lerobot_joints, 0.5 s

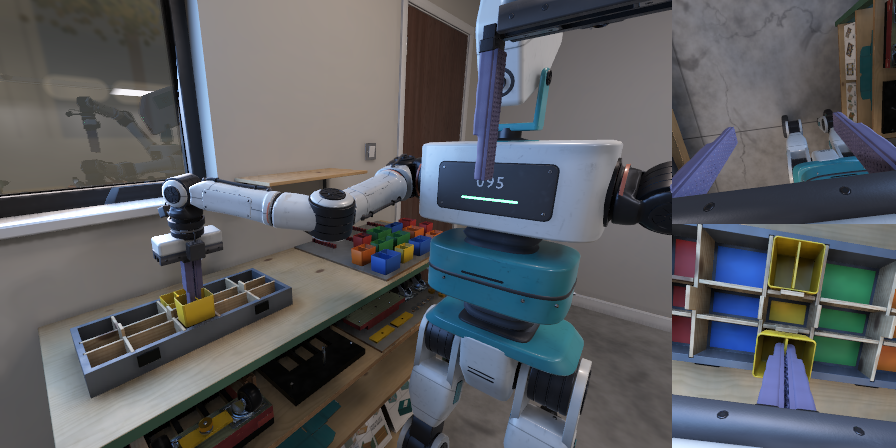R joints 82 -10 76 71 -82 -92 31, 525 -487 95, 0 -14 -99, -100 1 0, 2. L joints 152 23 -124 79 -36 100 -136, 414 150 413, 0 0 -100, 0 -100 0, 128. Torso joints 384. Base. Camera 753 197 443, -69 -68 -26, -70 72 -2
{"right_j1.pos": 81.7, "right_j2.pos": -9.9, "right_j3.pos": 76.1, "right_j4.pos": 71.1, "right_j5.pos": -82.1, "right_j6.pos": -92.2, "right_j7.pos": 30.7, "right_grip.pos": 1, "left_j1.pos": 152.4, "left_j2.pos": 22.5, "left_j3.pos": -123.9, "left_j4.pos": 79.3, "left_j5.pos": -35.7, "left_j6.pos": 100.1, "left_j7.pos": -136.1, "left_grip.pos": 100, "t1.pos": 384.2, "forward.pos": 0.0, "left.pos": 0.0, "turn_left.pos": 0.0}

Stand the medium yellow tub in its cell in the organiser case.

{"right_j1.pos": 78.0, "right_j2.pos": -10.0, "right_j3.pos": 77.6, "right_j4.pos": 70.8, "right_j5.pos": -79.4, "right_j6.pos": -88.9, "right_j7.pos": 31.3, "right_grip.pos": 0, "left_j1.pos": 152.4, "left_j2.pos": 22.5, "left_j3.pos": -123.9, "left_j4.pos": 79.3, "left_j5.pos": -35.7, "left_j6.pos": 100.1, "left_j7.pos": -136.1, "left_grip.pos": 100, "t1.pos": 384.2, "forward.pos": 0.0, "left.pos": 0.0, "turn_left.pos": 0.0}
